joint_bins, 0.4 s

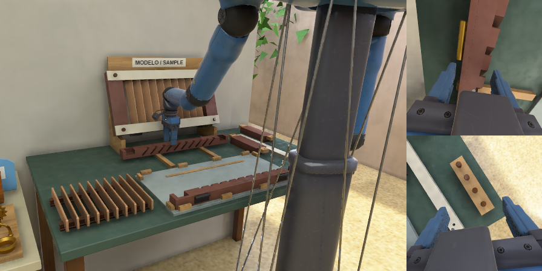R joints 38 -7 128 19 -95 -32, 420 -389 181, 52 0 -85, 0 -100 0, 94. L joints 14 36 49 0 -86 -82, 621 355 53, 0 0 -100, -92 -38 0, 62. Torso joints 776. Base. Camera -903 494 558, 94 -19 -30, -18 -98 5

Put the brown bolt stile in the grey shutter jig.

128 128 128 128 128 128 255 128 134 103 128 146 128 59 128 128 128 128
